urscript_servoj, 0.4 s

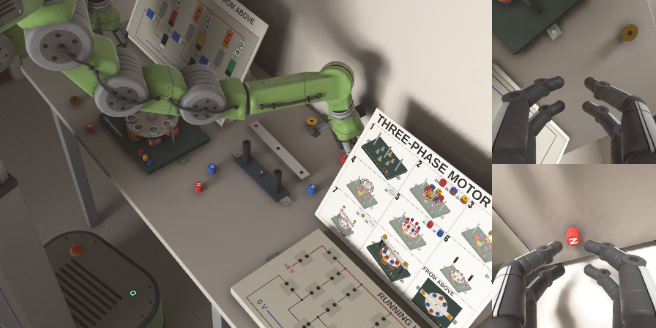R joints 35 30 23 36 156 85 62, 589 -553 824, 25 -16 -95, 53 85 0, 27, tips 19 -22 147, 18 21 147, -18 21 147, -18 -21 146. L joints -12 -27 63 77 121 146 83, 422 125 890, 0 0 -100, -65 76 -1, 24, tips 18 20 147, 18 -20 146, -18 -20 146, -18 20 146. Torso joints 739. Base. Camera -427 -1011 2005, 52 40 -75, 62 -79 0
servoj([0.6172, 0.5239, 0.4014, 0.6282, 2.7311, 1.4844, 1.0750]) # right
rq_move(201) # right
set_thumb([0.019, -0.022, 0.147]) # right
set_index([0.018, 0.021, 0.147]) # right
set_middle([-0.018, 0.021, 0.147]) # right
set_ring([-0.018, -0.021, 0.146]) # right
servoj([-0.2045, -0.4733, 1.0940, 1.3409, 2.1186, 2.5554, 1.4540]) # left
rq_move(206) # left
set_thumb([0.018, 0.020, 0.147]) # left
set_index([0.018, -0.020, 0.146]) # left
set_middle([-0.018, -0.020, 0.146]) # left
set_ring([-0.018, 0.020, 0.146]) # left
set_torso([0.739])
set_base([0.000, 0.000, 0.0000])

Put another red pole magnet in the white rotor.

servoj([0.6173, 0.5515, 0.3469, 0.6025, 2.7572, 1.4152, 1.1002]) # right
rq_move(200) # right
set_index([0.018, 0.022, 0.147]) # right
set_ring([-0.018, -0.022, 0.146]) # right
set_thumb([0.018, 0.021, 0.146]) # left
set_ring([-0.018, 0.019, 0.146]) # left
set_base([0.000, 0.000, -0.0001])
